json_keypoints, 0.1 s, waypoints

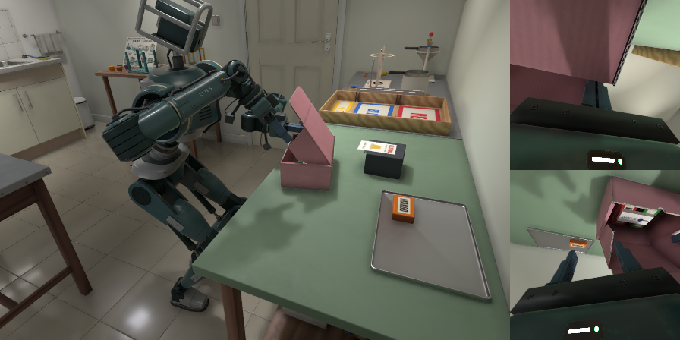R 439 -264 991, 62 8 -78, -31 94 -15, 69. L 485 -16 911, 100 -5 -9, 5 100 -1, 2. Base. Camera 536 -1037 1312, -20 85 -48, 98 21 -5
{"right": {"points": [364.9, -273.2, 1085.1, 453.0, -305.4, 998.1, 425.4, -222.4, 984.6]}, "left": {"points": [365.2, -10.8, 922.0, 485.2, -5.3, 911.4, 484.2, -27.4, 911.6]}, "base": [0.0, 0.0, 0.000]}

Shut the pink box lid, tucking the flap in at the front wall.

{"right": {"points": [366.4, -277.3, 1090.7, 454.1, -309.2, 1003.2, 425.3, -226.6, 989.1]}, "left": {"points": [365.6, -12.2, 922.4, 485.5, -5.1, 911.8, 484.6, -28.6, 911.9]}, "base": [0.1, -0.1, 0.000]}
